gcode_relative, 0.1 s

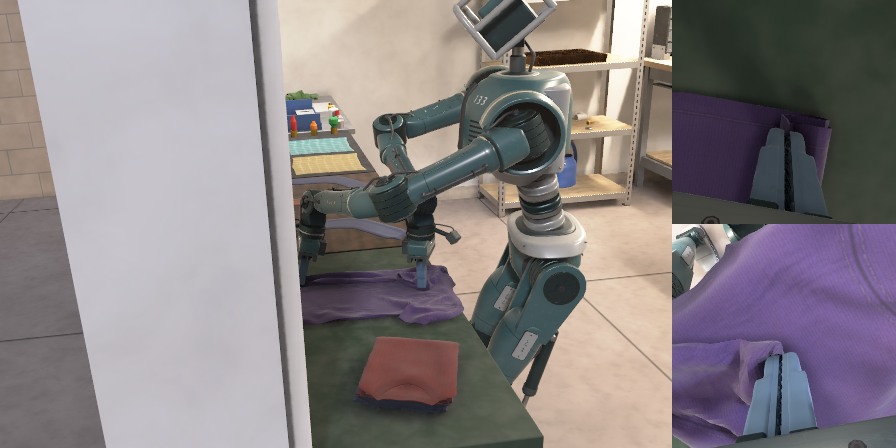R 265 138 829, 0 -1 -100, 24 97 -1, 1. L 570 102 827, 25 4 -97, 15 -99 -1, 3. Base. Camera 314 1706 1555, 9 -94 -34, -100 -8 -5

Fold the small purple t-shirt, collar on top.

T1 G91 G1 X-0.5 Y1.3 Z-0.1 A0.0 B0.0 C0.0 S34.0
T2 G91 G1 X-1.0 Y2.6 Z1.0 A0.0 B0.0 C0.0 S27.7
